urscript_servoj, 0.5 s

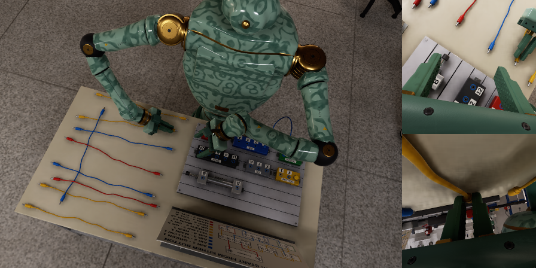R joints 44 71 -98 109 149 -37 70, 227 -201 836, -11 82 -56, -99 -12 1, 11. L joints 80 26 -90 127 77 -74 56, 353 -50 1032, 20 -54 -81, -94 -35 0, 71. Torso joints 389. Base. Camera 802 -28 2083, -43 -2 -90, -24 97 9
servoj([0.7660, 1.2350, -1.7169, 1.9027, 2.6069, -0.6426, 1.2302]) # right
rq_move(231) # right
servoj([1.3958, 0.4527, -1.5643, 2.2084, 1.3411, -1.2943, 0.9701]) # left
rq_move(90) # left
set_torso([0.389])
set_base([0.000, 0.000, 0.0000])

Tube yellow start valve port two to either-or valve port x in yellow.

servoj([0.8837, 1.2958, -1.7422, 1.9679, 2.4947, -0.7088, 1.3852]) # right
rq_move(255) # right
servoj([1.3954, 0.4534, -1.5641, 2.2082, 1.3412, -1.2936, 0.9691]) # left
